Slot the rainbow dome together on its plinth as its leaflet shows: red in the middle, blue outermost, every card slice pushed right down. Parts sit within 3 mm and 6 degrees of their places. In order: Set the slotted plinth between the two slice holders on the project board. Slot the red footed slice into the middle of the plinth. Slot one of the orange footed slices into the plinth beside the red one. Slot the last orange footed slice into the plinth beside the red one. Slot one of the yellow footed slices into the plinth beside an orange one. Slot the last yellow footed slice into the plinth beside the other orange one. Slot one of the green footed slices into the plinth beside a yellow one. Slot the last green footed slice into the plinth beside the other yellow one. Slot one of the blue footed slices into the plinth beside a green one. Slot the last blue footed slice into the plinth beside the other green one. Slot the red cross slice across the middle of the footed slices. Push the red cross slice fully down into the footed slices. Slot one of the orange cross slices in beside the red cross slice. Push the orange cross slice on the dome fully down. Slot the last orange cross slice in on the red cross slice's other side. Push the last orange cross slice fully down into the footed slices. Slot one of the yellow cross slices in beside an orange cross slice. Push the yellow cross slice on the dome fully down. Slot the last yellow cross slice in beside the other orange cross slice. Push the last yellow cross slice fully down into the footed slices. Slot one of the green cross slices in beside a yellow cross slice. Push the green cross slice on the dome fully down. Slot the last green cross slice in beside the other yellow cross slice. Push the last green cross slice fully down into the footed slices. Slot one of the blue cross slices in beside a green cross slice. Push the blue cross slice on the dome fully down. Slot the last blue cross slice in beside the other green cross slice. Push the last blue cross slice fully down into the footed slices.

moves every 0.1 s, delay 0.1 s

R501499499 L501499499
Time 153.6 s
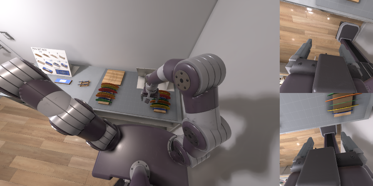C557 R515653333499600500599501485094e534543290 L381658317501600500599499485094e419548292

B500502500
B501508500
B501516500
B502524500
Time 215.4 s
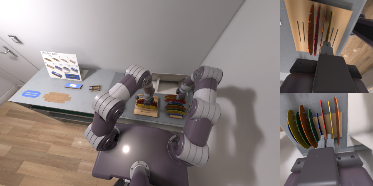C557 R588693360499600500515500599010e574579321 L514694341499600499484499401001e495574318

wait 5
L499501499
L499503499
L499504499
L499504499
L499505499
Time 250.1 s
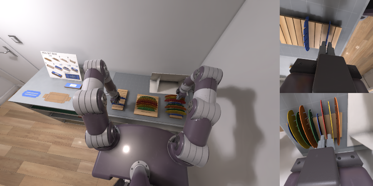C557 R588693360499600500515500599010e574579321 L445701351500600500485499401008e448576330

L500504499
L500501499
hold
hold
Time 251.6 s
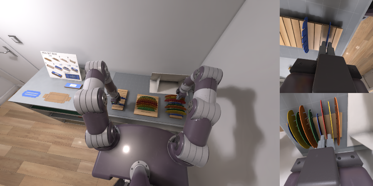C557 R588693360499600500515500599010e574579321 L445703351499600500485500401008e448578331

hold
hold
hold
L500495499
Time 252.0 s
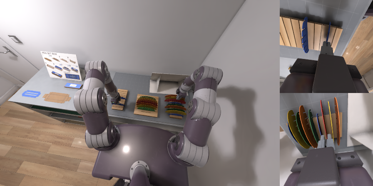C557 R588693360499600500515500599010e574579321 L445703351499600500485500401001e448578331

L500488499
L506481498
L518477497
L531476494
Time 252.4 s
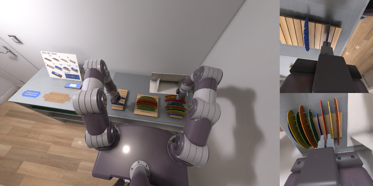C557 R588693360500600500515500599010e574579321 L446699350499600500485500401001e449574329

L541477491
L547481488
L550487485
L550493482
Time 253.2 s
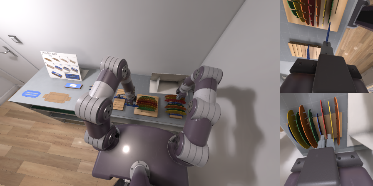C557 R588693360499600500515500599010e574579321 L482688340498600500485500401001e475564318

L551505483
L549507486
L545509490
L534513493
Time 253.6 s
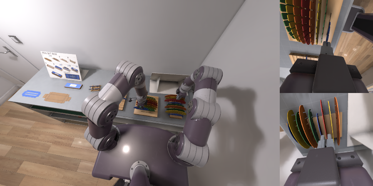C557 R588693360499600500515500599010e574579321 L503689333499600500484499401001e489567314

L519518495
L507517497
L501511499
L500505499
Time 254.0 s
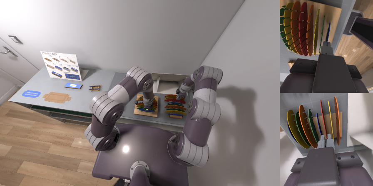C557 R588693360499600500515500599010e574579321 L513696331499600499484499401001e496573313

hold
L499500499
hold
hold
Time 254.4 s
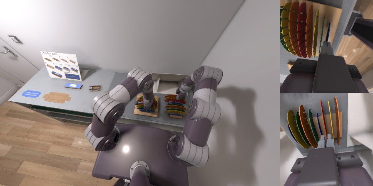C557 R588693360499600500515500599010e574579321 L513698331500600499484499401001e497574314

hold
hold
hold
L498499499
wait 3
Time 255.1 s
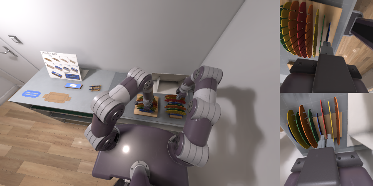C557 R588693360499600500515500599010e574579321 L513698331500600499484499401001e497574314

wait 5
L499501499
L498502500
L497504500500500501500
L497505499
L499505499
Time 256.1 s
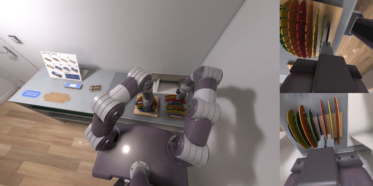C557 R588693360499600500515500599010e574579321 L512699332499600499484499401001e497575315

L499504499
L499504499
L499505499
hold
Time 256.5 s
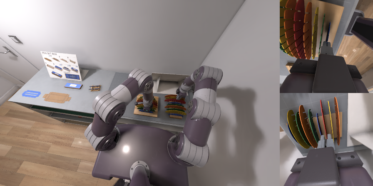C557 R588693360499600500515500599010e574579321 L512701331499600499484499401001e498577315

L499501499
L499499499
hold
hold
hold
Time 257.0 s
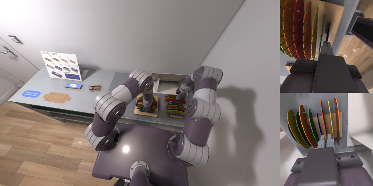C557 R588693360499600500515500599010e574579321 L512702331499600499484499401001e498578315

hold
hold
L499499499500500500510
L499499499500500500508
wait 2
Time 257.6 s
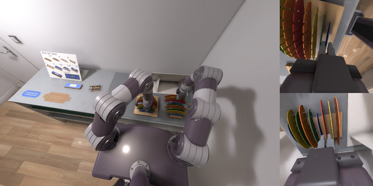C557 R588693360499600500515500599010e574579321 L512702331499600499484499401011e498578315

L499495500
L499488500
L496482501
L490479503
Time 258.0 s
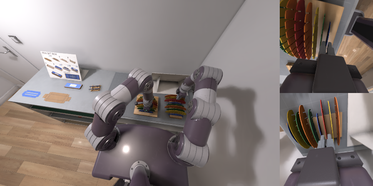C557 R588693360499600500515500599010e574579321 L512699331499600499484499401008e497576315

L480483509
L467492517
L458498523501500500500
L454500525
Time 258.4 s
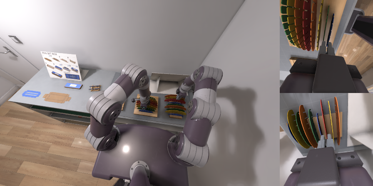C557 R588693360499600500515500599010e574579322 L504693336499600499484499401008e490570317

L453500525
L453500525
L453500525
L452500525501499501500
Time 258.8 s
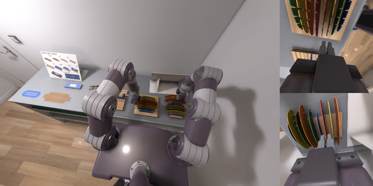C557 R588693360499600500515500599010e574579321 L486693347500600500484500401008e477570324

L452500525
L453501525
L453504525
L454507524
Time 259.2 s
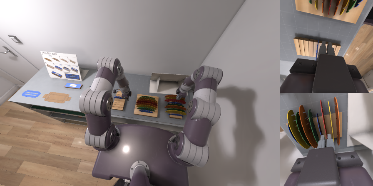C557 R588693360499600500515500599010e574579321 L467693358500600500485500401008e463572329

L459508521
L469508516
L479506511
L488503506
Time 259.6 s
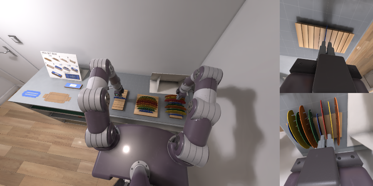C557 R588693360499600500515500599010e575578321 L451697367500600500485500401008e452578334

L495501502
hold
L500499499500500500500
hold
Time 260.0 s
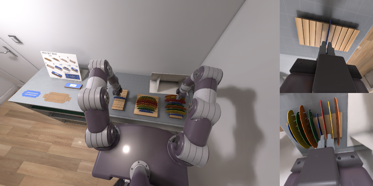C557 R588693360499600500515500599010e574578321 L447698369500600500485500401008e450579335

hold
L500504499
L501508498
L501510498
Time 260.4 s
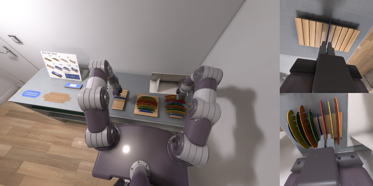C557 R588693360499600500515500599010e574578321 L448699369500600500485500401008e450580335

L501509499
L500507500500500500500
L500504499
hold
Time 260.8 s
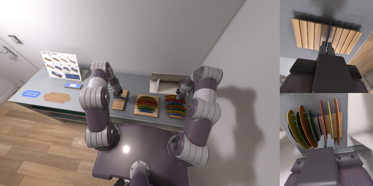C557 R588693360499600500515500599010e574578321 L448703369500600500485500401008e450583336

hold
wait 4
L501499499
hold
L500499499
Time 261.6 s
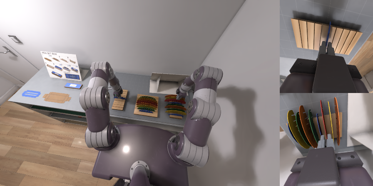C557 R588693360499600500515500599010e574578321 L448703368500600500485500401008e450584336

hold
L500499499500500500492
L500499499
hold
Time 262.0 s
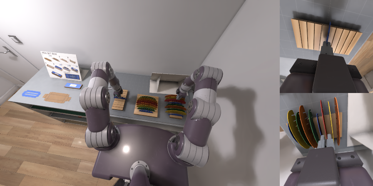C557 R588693360499600500515500599010e574578321 L448703368500600500485500401001e450584336

hold
L500498500
L500491499
L502483499
L512475497
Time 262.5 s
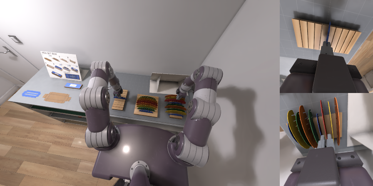C557 R588693360499600500515500599010e574578321 L448702368500600499485499401001e450583336

L525472496
L536472495
L544474496
L549480500
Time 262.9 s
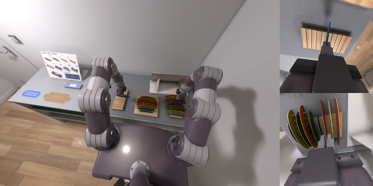C557 R588693360499600500515500599010e574579321 L460690367499600500485500401001e457573332

L552487504
L552494507
L553498509
L553500510
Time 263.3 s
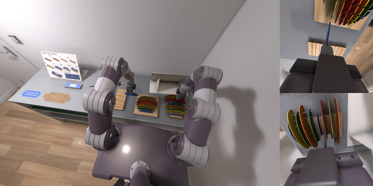C557 R588693360499600500515500599010e574579321 L481685370499600500485500401001e469571329

L553502509
L552506505
L552510500
L549514497
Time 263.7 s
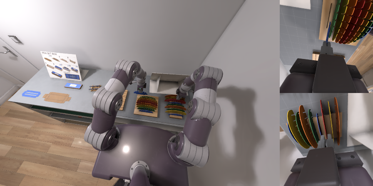C557 R588693360499600500515500599010e574578321 L503687373499600499485499401001e482577330

L542517494
L528520495
L513521497
L503516498
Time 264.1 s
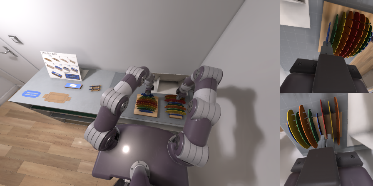C557 R588693360499600500515500599010e574578321 L518694371499600499485499401001e492586330

L500510499
hold
hold
hold
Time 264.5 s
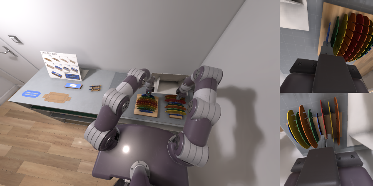C557 R588693360499600500515500599010e574578321 L519698371500600499485499401001e494590330

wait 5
L499500498
L499502498500501500500
L499504498
L499504498
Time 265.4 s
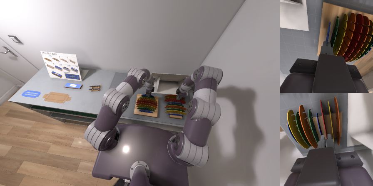C557 R588693360499600500515500599010e574578321 L519699371500600499484499401001e494590330

L499504499
L499504499
L499505499
L499504499
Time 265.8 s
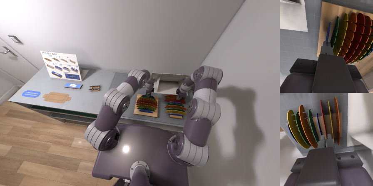C557 R588693360499600500515500599010e574578321 L519701371499600499484499401001e494592331

L499503499
hold
hold
L499499499
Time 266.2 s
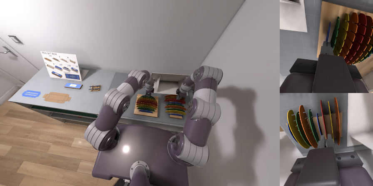C557 R588693360499600500515500599010e574579321 L519702371500600499484499401001e494593331

hold
hold
hold
L499499499500500500510
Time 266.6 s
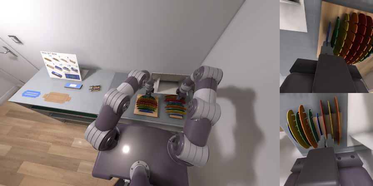C557 R588693360499600500515500599010e574579321 L519702371500600499484499401001e494593331

L499499499500500500508
hold
hold
L499497499
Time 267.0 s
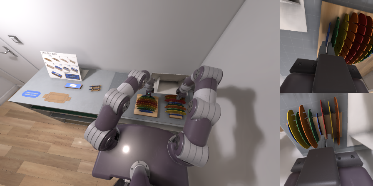C557 R588693360499600500515500599010e574578321 L519702371499600499484499401008e494593331

L499489499
L497481499
L491474501
L481473504
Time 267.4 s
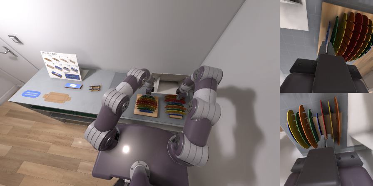C557 R588693360499600500515500599010e574578321 L518697371500600499484499401008e494590330

L465481508
L451491510
L444496512
L443497513
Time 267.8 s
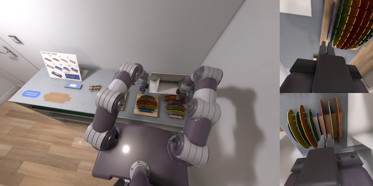C557 R588693360499600500515500599010e574579321 L503690375500600499484499401008e485582331

L444497513
L443496512501499501500
L444496512
L444496513
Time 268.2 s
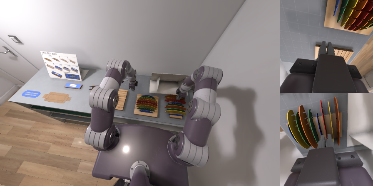C557 R588693359499600500515500599010e574578321 L480689380500600500484500401008e471579335

L444497513
L447497512
L455497510
L467497508
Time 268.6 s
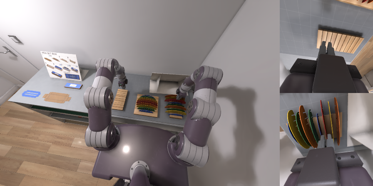C557 R588693360499600500515500599010e574578321 L460688385500600500485500401008e458580337

L480498504
L490499501
L496499500
hold
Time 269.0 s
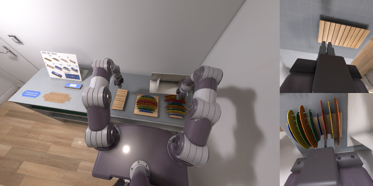C557 R588693360499600500515500599010e574578321 L450687388500600500485500401008e452581338

hold
R498506499
R497512499501500499500
R498512499
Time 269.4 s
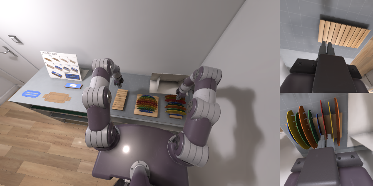C557 R588695360500600500515500599010e574579321 L450687388500600500485500401008e452581338

R499508499
hold
hold
hold
